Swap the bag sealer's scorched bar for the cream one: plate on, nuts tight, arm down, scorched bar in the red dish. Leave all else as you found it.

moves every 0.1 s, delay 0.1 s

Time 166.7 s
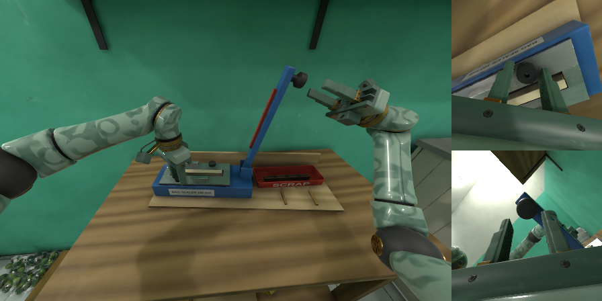C535 R552524345408464513490556582040e587588283 L461593338502600498428503569029e401547297 E501534

L500499499500542500500
L500499499500551500500
L500499499501554500500
L500499499501554500500
L500499500500554500500
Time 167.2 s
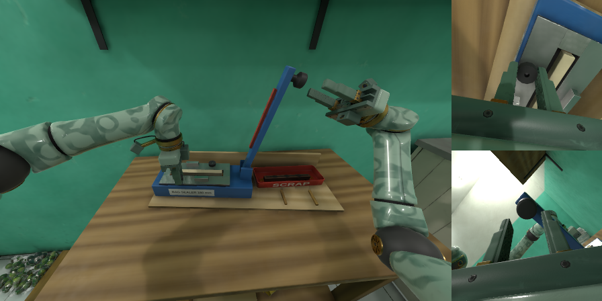C535 R552524345408464513490556582040e587588283 L461593338502600498510502599025e401542297 E501534

L500499500501554500500
L500499500501554500500
L500499500501554500500
L500499500501554499500
L500499500501553499500
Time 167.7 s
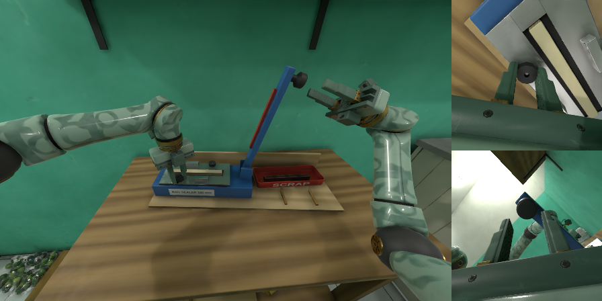C535 R552524345408464513490556582040e587588283 L461593338502600497585500553025e401538297 E501534

L500499500501553499500
L500499501501554499500
L500499501501554499500
L500499501501553499500
L501499501501553499500
